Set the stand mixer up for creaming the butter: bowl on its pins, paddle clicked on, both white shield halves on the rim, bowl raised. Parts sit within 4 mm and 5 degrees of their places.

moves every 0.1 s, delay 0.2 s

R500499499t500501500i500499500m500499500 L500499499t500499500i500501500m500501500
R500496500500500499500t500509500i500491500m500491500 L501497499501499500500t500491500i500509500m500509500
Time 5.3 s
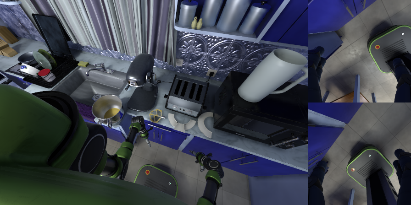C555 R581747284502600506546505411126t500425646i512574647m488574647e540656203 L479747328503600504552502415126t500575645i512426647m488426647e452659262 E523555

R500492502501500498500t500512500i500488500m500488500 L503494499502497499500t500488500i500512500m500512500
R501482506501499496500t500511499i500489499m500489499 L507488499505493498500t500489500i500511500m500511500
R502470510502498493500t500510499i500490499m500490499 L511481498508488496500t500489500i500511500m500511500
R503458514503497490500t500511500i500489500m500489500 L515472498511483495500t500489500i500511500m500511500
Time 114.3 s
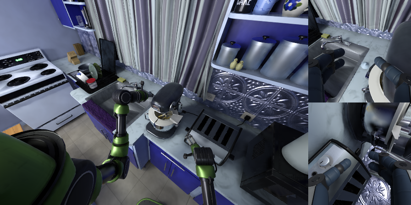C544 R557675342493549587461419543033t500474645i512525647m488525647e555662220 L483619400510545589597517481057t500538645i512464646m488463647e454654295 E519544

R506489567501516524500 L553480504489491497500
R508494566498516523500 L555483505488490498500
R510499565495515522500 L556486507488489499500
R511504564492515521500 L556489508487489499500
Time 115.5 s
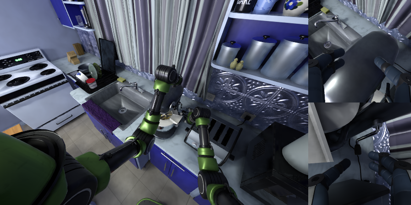C544 R563674395501556583537423552034t500474645i512525647m488525647e560646273 L523608404489570570599511505057t500538645i512464646m488463647e484633316 E519544

hold
R500502502 L500504500
R499505507 L499509501
R499509514 L499517501
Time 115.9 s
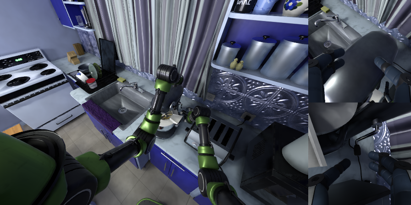C544 R563674396501557582538424552034t500474645i512525647m488525647e560646275 L524608405489571570599511505057t500538645i512464646m488463647e485632316 E519544

R499513520 L499522502
R499515524 L499524502
R500516525 L499522501
R500514523 L499517500
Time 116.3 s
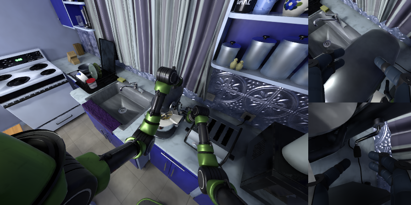C544 R563676400501557582538423552034t500474645i512525647m488525647e560644278 L524612405489571570599511505057t500538645i512464646m488463647e483634315 E519544

R501512520 L499513499
R502509517 L500509498
R504506515 L500510499
R507502515
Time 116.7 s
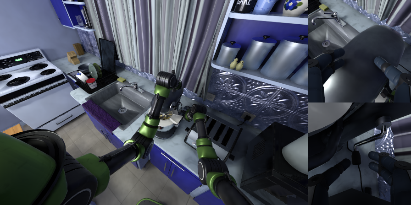C544 R563681408501557582538423552034t500474645i512525647m488525647e561638284 L524617406488570570599511505057t500538645i512464646m488463647e482637312 E519544

R509499514501500499500
R510498515503499498500
R511498516506499496500 Lt500500501m500502500
R513499519509499495500
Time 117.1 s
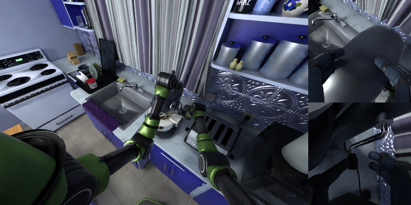C544 R565683413501557582537423552035t500473645i512525647m488525647e562633290 L524618407488569571599512505057t500537645i512464646m488462646e482637313 E519544

R515499521510500494500t500505500 Lm500503500
R516498523511500493500t500506500 L500509502
R517495524512500492500t500507500 Lt500496499i500502500
R517492523513499492500t500508500 Lt500492499i500506500m500506500
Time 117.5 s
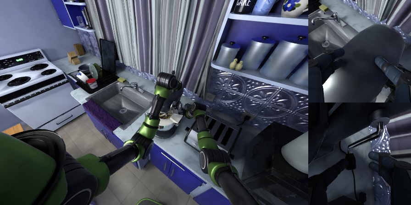C544 R568682418502552586534419548038t500469646i512525647m488525647e563631294 L525618407489570571599510505059t500539646i512464646m488463646e483637314 E519544

R516488521513499492500t500508500 Lt500488498i500509499m500509500
R516484520513499492500 Li500507499
R515481519512500492500t500507499 Lt500493500i500501500m500508500
R514478518512500492500 Lt500498500i500497500m500506500
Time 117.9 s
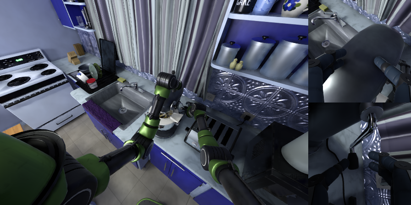C544 R571680423504541591527412539036t500472646i512525647m488525647e564628295 L524618407489570571599511505054t500536645i512469646m488462646e482637313 E519544

R513476516512500492500t500508498 Lt500500501i500496500m500505500
R511473514513499492500t500509498 Lt500501500i500496500m500504500
R510471512513499492500 Lt500502500m500503500
R508469510513499492500t500511498 Lt500502501i500498501
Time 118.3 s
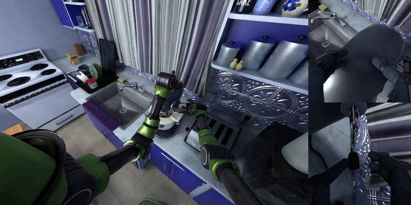C544 R575675428506531595520406529037t500471646i512525647m488525647e564628296 L525618407489570571599511505050t500533645i512469646m488463646e482637313 E519544

R506468507513499492500 Lt500502501i500498501
R504467505513499492500t500512497 Lt500503501
R502467502513499492500 Lm500502501
R500467499513499492500t500513497
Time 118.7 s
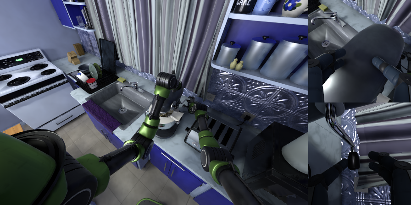C544 R576668430506519598512403519037t500471646i512525647m488525647e564630293 L524618406489570571599510505052t500533644i512466647m488463646e482637313 E519544

R498468497513500492500t500514497 Li500499500
R496469495513500492500t500515497
R495470493513499492500t500516496
R494472492512499493500
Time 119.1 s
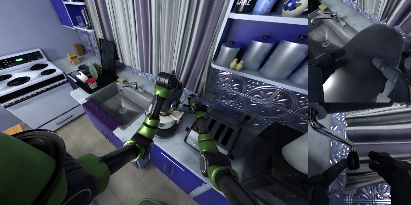C544 R576661429506508600505400508038t500470646i512525647m488525647e563634289 L524618406489570571599511505052t500533644i512465647m488463646e482637313 E519544

R493475492511499494500t500517496
R492477492509499495500t500518495
R492479493508499495500t500519495
R493482494507499496500 L499509501m500502500
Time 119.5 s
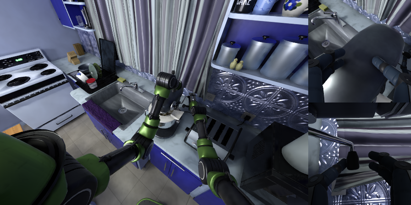C544 R574655426505497600497400497038t500470646i512525647m488525647e561639284 L524618406489570570599511505053t500533644i512465647m488463646e482637313 E519544

R494489495t500516495
R494493496503500498500
hold
R495494497
